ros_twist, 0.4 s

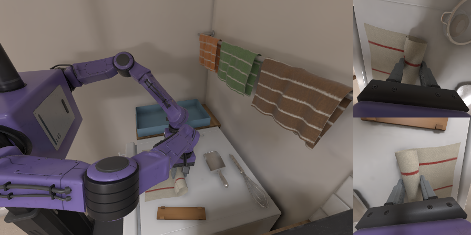R 522 -102 41, -16 0 -99, -99 0 16, 41. L 522 48 41, -16 0 -99, 99 1 -16, 41. Base. Camera 430 -536 644, 16 81 -57, 98 -22 -2

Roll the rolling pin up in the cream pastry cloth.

right_twist: {linear: {x: -0.013, y: -0.001, z: 0.000}, angular: {x: 0.00, y: -0.60, z: 0.00}}
right_gripper: {position: 0.031}
left_twist: {linear: {x: -0.012, y: -0.002, z: -0.001}, angular: {x: 0.00, y: -0.60, z: 0.00}}
left_gripper: {position: 0.031}
cmd_vel: {linear: {x: 0.000, y: 0.000}, angular: {z: 0.000}}
